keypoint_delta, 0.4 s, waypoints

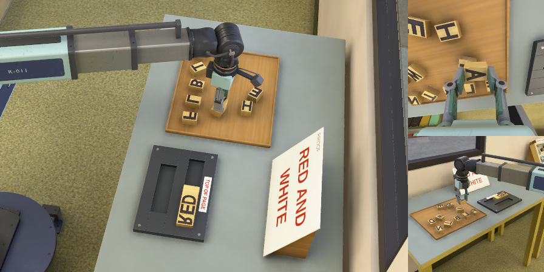R 127 1359 1208, 0 100 1, -30 0 -95, 41. Camera 1439, 5 78 62, 100 -6 0

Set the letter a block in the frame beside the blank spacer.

R473500416467500484534500513
